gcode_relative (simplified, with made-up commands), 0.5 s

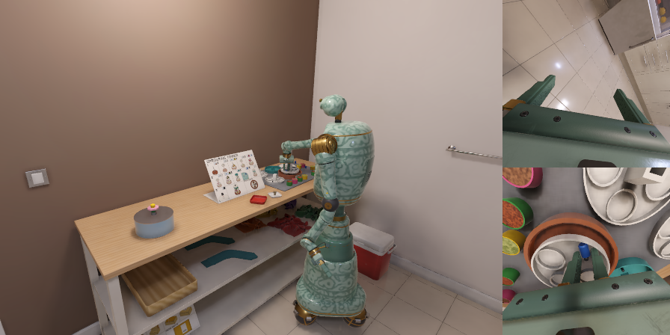R 503 -290 932, 8 -15 -98, 85 53 -1, 20. L -77 325 589, -75 26 -60, -18 80 57, 110. Base. Camera -395 1623 1621, 52 -80 -30, -84 -54 0

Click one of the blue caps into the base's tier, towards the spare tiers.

T1 G91 G1 X-0.9 Y-0.1 Z0.1 A0.0 B0.0 C0.0 S0.0
